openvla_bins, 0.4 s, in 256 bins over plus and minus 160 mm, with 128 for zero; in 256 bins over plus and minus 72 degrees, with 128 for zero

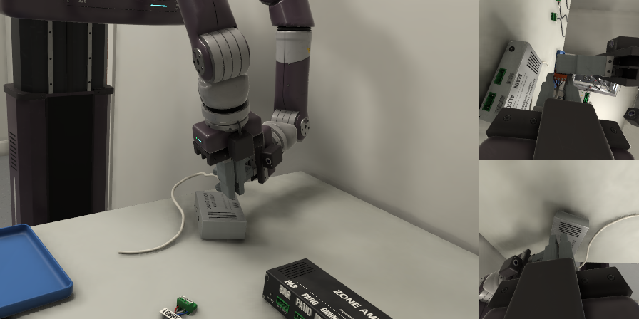R -12 44 793, 6 83 56, -84 35 -42, 7. L -25 32 824, -56 45 -70, -12 -87 -47, 20. Camera 1196, 11 -94 -33

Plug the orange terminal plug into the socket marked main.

128 128 128 128 128 128 56 128 128 128 128 128 128 0
